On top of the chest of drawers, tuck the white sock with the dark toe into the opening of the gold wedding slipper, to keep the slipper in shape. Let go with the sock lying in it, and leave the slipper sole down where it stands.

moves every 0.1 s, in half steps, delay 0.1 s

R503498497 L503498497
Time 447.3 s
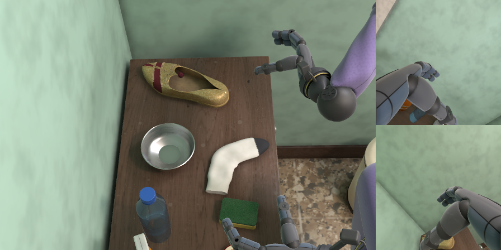C556 R533702430417534545548500588083t517489604i526592607m507592607e606669439 L517697335459510591591495542083t517511604i526408607m507408607e532733249

hold
R501502499497500497500
R500512500492498494500
R500524500487498493500
R500536497483498488500e494506506
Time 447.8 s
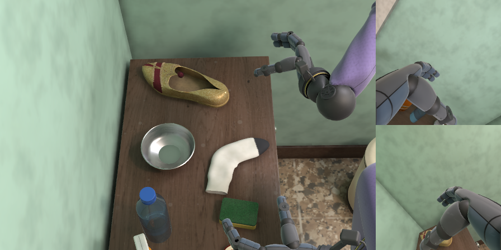C556 R533705430418538542547502588083t517489604i526592607m507592607e606670439 L517697334459510591591495542083t517511604i526408607m507408607e532733249

R500546494476496484500e496506507
R502552490471494481500e497512514
R504562485465494478500e494518517
R506568477459494478500e495522518
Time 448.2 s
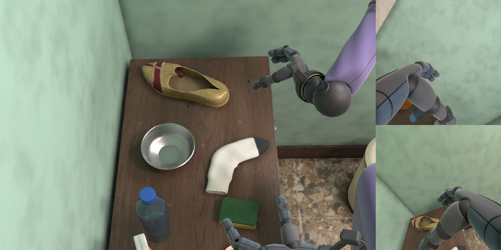C556 R532717429422555531545514588083t517489604i526592607m507592607e606672442 L517697334459510591591495542083t517511604i526408607m507408607e532733249

R508572470452494477500e495524521
R510572462447494477500e495526524
R515570449442494478500e495528524
R516566437437494478500e495532524
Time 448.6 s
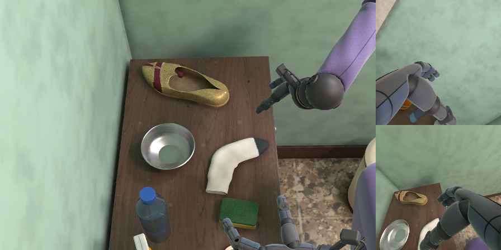C556 R534734421433574502545538581083t517489604i526592607m507592607e605678446 L517697334459510591591495542083t517511604i526408607m507408607e532733249

R517558428431496481500e495536527
R514544420427498482500e494540528
R513528412424502485500e495542527
R508514411420506489500e498544524
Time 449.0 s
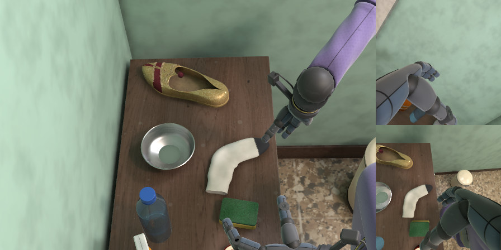C556 R537746403443572461550568553083t517489604i526592607m507592607e605685452 L517697335459510591591495542083t517511604i526408607m507408607e532733249

R500494414415512490500e500548525
R490476421417516492500e497550525
R480462430417522492500e498550524
R468452447418530493500e501550521
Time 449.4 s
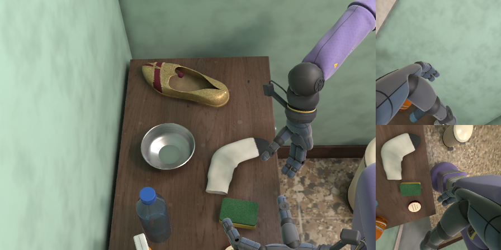C556 R535744384442540430558582499083t517489604i526592607m507592607e605695458 L517697335459510591591495542083t517511604i526408607m507408607e532733249

R457444467418536493500e501558521
R448444489422542492500e501558518
R439452512428548489500e504554516
R434464530432550485500e503558514
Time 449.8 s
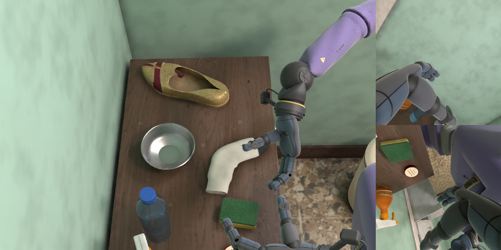C556 R524731379423502437552559438083t517489604i526592607m507592607e605707462 L517697335459510591591495542083t517511604i526408607m507408607e532733249

R433478549438554482500e503560511
R435496563442556478500e506556509
R442514573448556472500e508554506
R449534577454552467500e507554504
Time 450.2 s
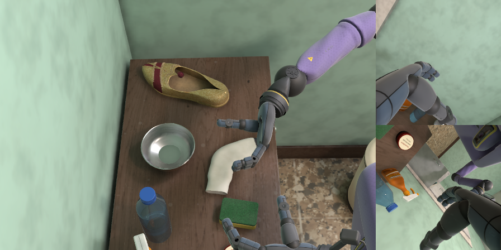C556 R508729392403494475524515404083t517489604i526592607m507592607e606719464 L517697335459510591591495542083t517511604i526408607m507408607e532733249

R459552576460550464500
R471568573464548460500
R485578565468544459500e507544499
R498584555472538457500e509548497
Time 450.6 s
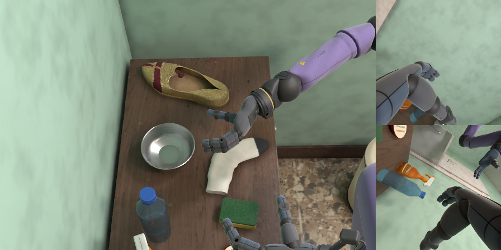C556 R499742409402520510487483402083t517489604i526592607m507592607e608729465 L517697335459510590591495542083t517511604i526408607m507408607e532733249

R508588545475532457500e507542496
R515584536478526457500e507536496
R521582524479522459500e507534496
R527574516482518462500e503528494
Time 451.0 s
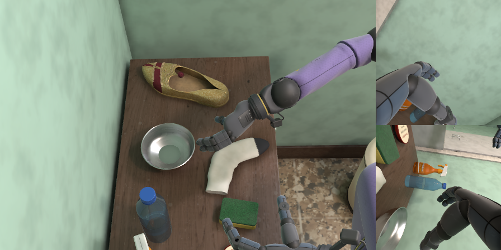C556 R500763419418553524458474413083t517489604i526592607m507592607e610739464 L517697335459510591591495542083t517511604i526408607m507408607e532733249

R528566509486516466500e504524496
R528558503488512470500e500522494
R528548500488508473500e501518496
R524538499490506479500e503514497
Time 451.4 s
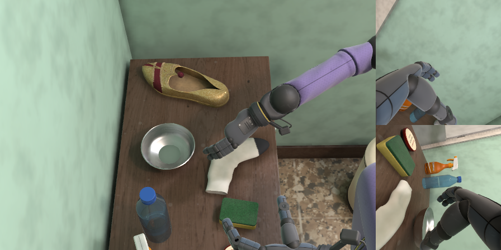C556 R506779421437574524443477421083t517489604i526592607m507592607e611745463 L517697335459510591591495542083t517511604i526408607m507408607e532733249

R520528497495504483500e500512497
R516516496496502487500e499508499
R511508497
hold
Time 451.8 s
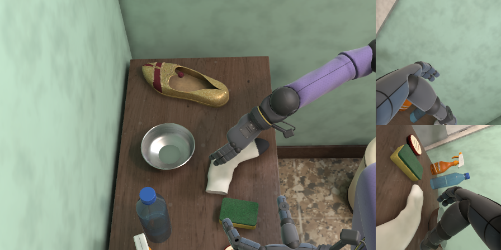C556 R510785420447582522439480423083t517489604i526592607m507592607e612748463 L517697335459510591591495542083t517511604i526408607m507408607e532733249

R504496499500500500500
R503496497
hold
Rt500501500i500499500
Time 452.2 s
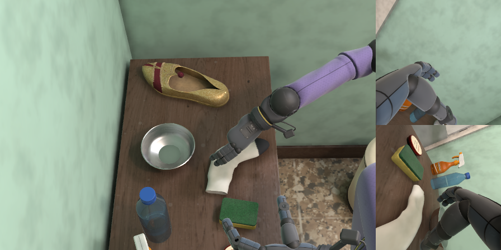C556 R510785420447582522439480423083t517489604i526592607m507592607e612748463 L517697335459510591591495542083t517511604i526408607m507408607e532733249

R503500500m500499500
R503502500t500499500
R503506500t500502501i500497500m500497500
R501512501500498500500t500505501i500495500m500495500
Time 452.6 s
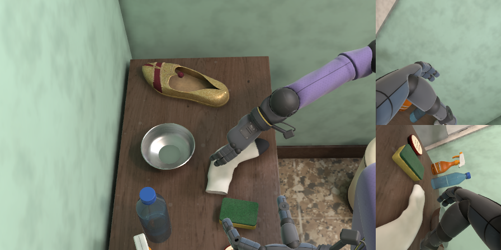C556 R510786420447582522439480423083t517489604i526591607m507591607e612748462 L517697335459510591591495542083t517511604i526408607m507408607e532733249

R501516501i500495500m500495500
R501516501500498500500t500509502i500496501m500498501
R501518501500498500500t500504500i500496500m500496500
R500520503500496500500t500508501i500494500m500497500
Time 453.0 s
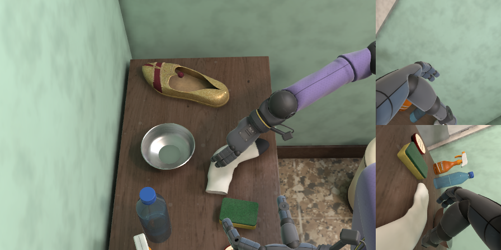C556 R509790421447582521440481423073t517497606i526586607m507586607e612749462 L517697335459510591591495542083t517511604i526408607m507408607e532733249

R500520503t500518501i500487500m500493500
R500518503t500503500i500496500m500496500
R501516501501498501500t500499499i500496500m500496500
R501512501t500496499i500498499
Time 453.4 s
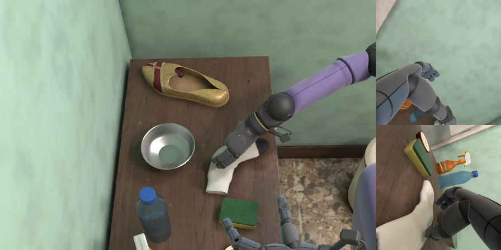C556 R509795422446582520441481421056t517507607i526578607m507578607e611751462 L517697335459510591591495542083t517511604i526408607m507408607e532733249

R503508500500498500500t500511500i500489499m500494500
R503504500t500503500i500497500m500498500
Rt501514499i500489499m500494500
Rt500494499i500502500m500502500
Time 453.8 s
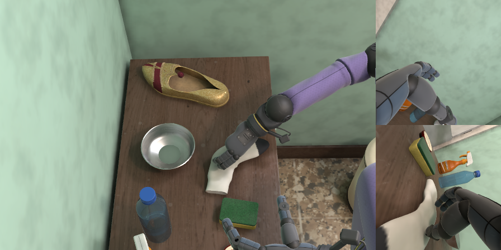C556 R509798422446582519442481421047t517510606i526573607m507573607e611751462 L517697335459510591591495542083t517511604i526408607m507408607e532733249

hold
hold
hold
hold
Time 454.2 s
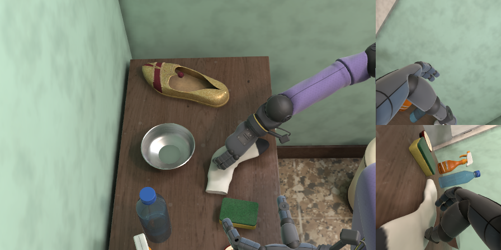C556 R509798422446582519442481421054t517505605i526575607m507575607e611751462 L517697335459510591591495542083t517511604i526408607m507408607e532733249

hold
R506494497
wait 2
R503496497
hold
R503498497
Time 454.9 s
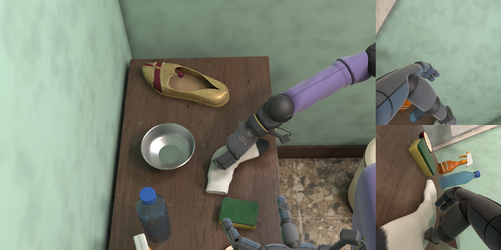C556 R509797422446582519442481421055t517505605i526575607m507575607e611751462 L517697335459510591591495542083t517511604i526408607m507408607e532733249

R503502500
R503506500
R504508499
R503508497
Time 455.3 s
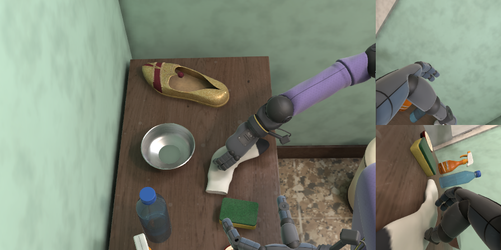C556 R509799422446582519442481421055t517505605i526575607m507575607e611752461 L517697335459510591591495542083t517511604i526408607m507408607e532733249

R501508499
R501508499
R504510499
R501496499
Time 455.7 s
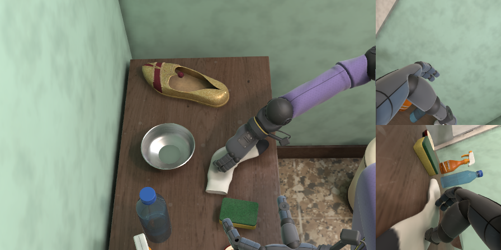C556 R509801422446582519442481421055t516505605i526575607m507575607e611753461 L517697334459510591591495542083t517511604i526408607m507408607e532733249

R503494500
hold
hold
Rt502500501
R501498499
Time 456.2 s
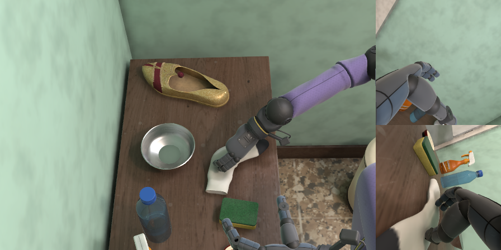C556 R509800422446582519442481421054t516505605i526575607m507575607e611753461 L517697335459510590591495542083t517511604i526408607m507408607e532733249

Rt502503500i500498500m500498500
Rt501509500i500494500m500497500
R504502499t502522497i500485497m500492499
Rt503534492i500476494m500487498
R501500499t504534489i500474492m500485497
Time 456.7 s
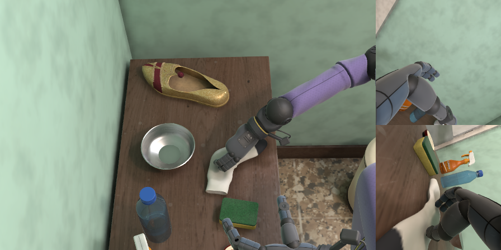C556 R509801422446582519442481421041t516514606i526570606m507570606e611753461 L517697335459510591591495542083t517511604i526408607m507408607e532733249

R501500499t503525490i500478492m500488497
Rt501510497i500485496m500493500
Rt501508498i500487497
R503500497m500494500
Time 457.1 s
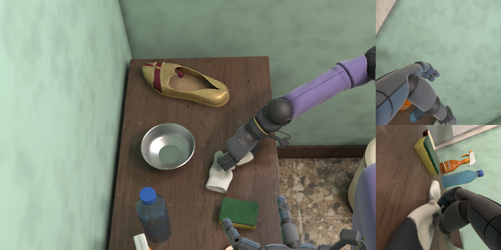C556 R509801422446582519442481421002t518537601i526555604m507555604e611754461 L517697335459510591591495542083t517511604i526408607m507408607e532733249

Rt502518491i500481491m500490497
R503500500500500500500t502521489i500479490m500489496
Rm500489496
Rt502521489
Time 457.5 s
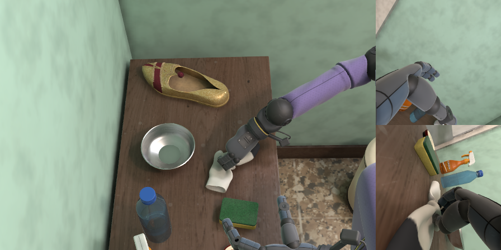C556 R509801422446582519442480421001t518537602i526553605m507553605e611754461 L517697334459510591591495542083t517511604i526408607m507408607e532733249

Rt502522489i500479489m500488496
Rt502522488i500478488
Rt502523488m500487495
R503496500
R503488500i500477488
R503474500
R501458499t503524487m500487494
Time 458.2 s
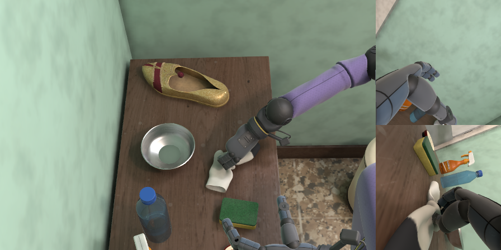C556 R509800422446582519442480421000t518537602i526553606m507553606e611753461 L517697335459510591591495542083t517511604i526408607m507408607e532733249

R501442501499502501500i500477487m500486494
R500430508499506501500
R498420516499512501500t503525486e504458510
R498410524496516501500i500476487e510480504
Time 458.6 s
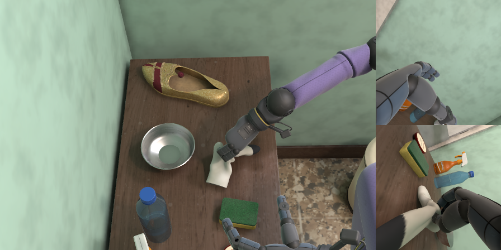C556 R508789423446582520441479422000t518536603i526552607m507552607e611744463 L517697335459510591591495542083t517511604i526408607m507408607e532733249

R497410534493520504500e517504500
R494414545493526504500
R491424554493530504500i500476486
R491436559493532507500t503526485m500486493
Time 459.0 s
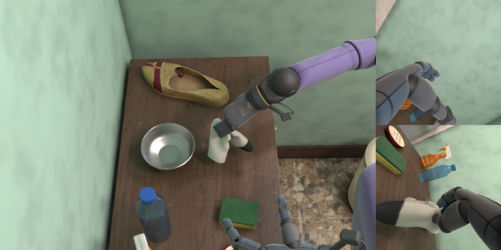C556 R507771431448582524430475433000t518536603i526552607m507552607e614744463 L517697335459510591591495542083t517511604i526408607m507408607e532733249

R491450565493534507500
R489460569491536506500
R488470571491536506500
R488478571491534506500
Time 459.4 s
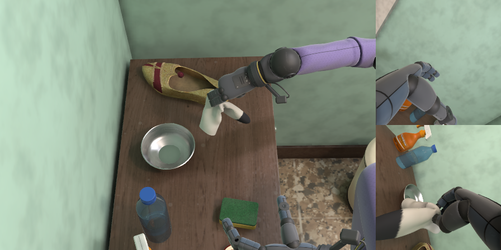C556 R505760446452582531417468455000t517536603i526551607m507551607e614747463 L517697335459510591591495542083t517511604i526408607m507408607e532733249

R486484575490534507500
R486488578490536507500t504527485
R486492578491536506500
R486496578491536506500
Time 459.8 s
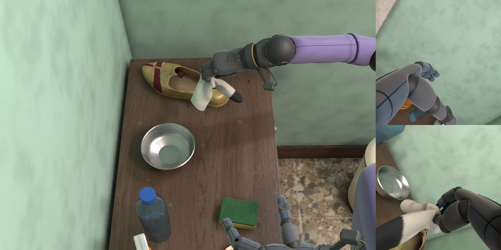C556 R501757463457582537410461481000t517536603i526551607m507551607e613747463 L517697335459510591591495542083t517511604i526408607m507408607e532733249

R488500576491534506500
R489504572493530504500
R491502562494526506500
R494502551496522504500
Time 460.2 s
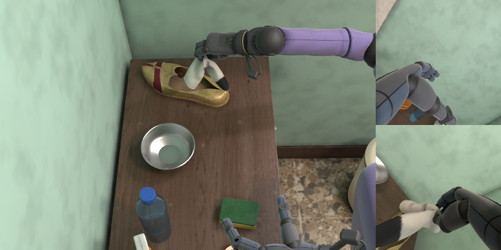C556 R498758480464584541410458507000t516536603i526551607m507551607e609743464 L517697335459510590591495542083t517511604i526408607m507408607e532733249

R498502538497516503500
R501500524497510503500
R501500510499506501500
R503498503
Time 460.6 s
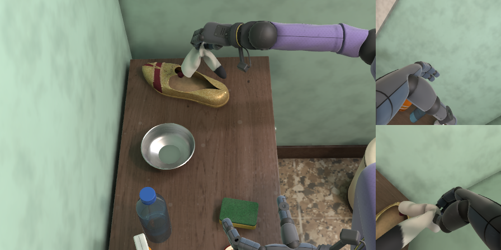C556 R497759489467584543412456519000t516536603i526551607m507551607e607741464 L517697335459510591591495542083t517511604i526408607m507408607e532733249

hold
hold
hold
hold
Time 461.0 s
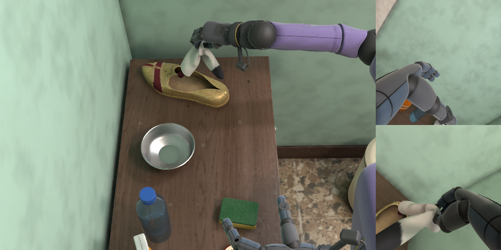C556 R496759490468584543412456520000t516536603i526551607m507551607e606741464 L517697335459510591591495542083t517511604i526408607m507408607e532733249

hold
R507496496
hold
hold
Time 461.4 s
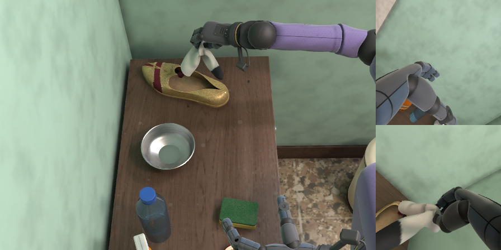C556 R497759489468584543412456520000t516536603i526551607m507551607e606741464 L517697335459510591591495542083t517511604i526408607m507408607e532733249

hold
hold
hold
hold
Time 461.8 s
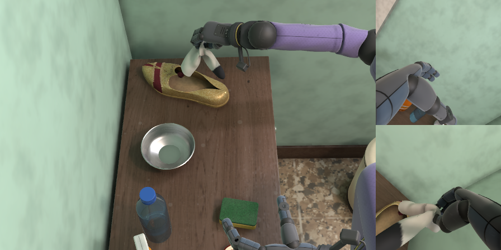C556 R497759489468584543412456520000t516536603i526551607m507551607e606741464 L517697335459510591591495542083t517511604i526408607m507408607e532733249

hold
hold
hold
hold
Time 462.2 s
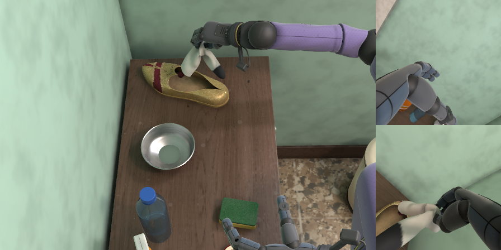C556 R497759489468584543412456520000t516536603i526551607m507551607e606741464 L517697335459510591591495542083t517511604i526408607m507408607e532733249

hold
hold
hold
hold
R507502499e503498500
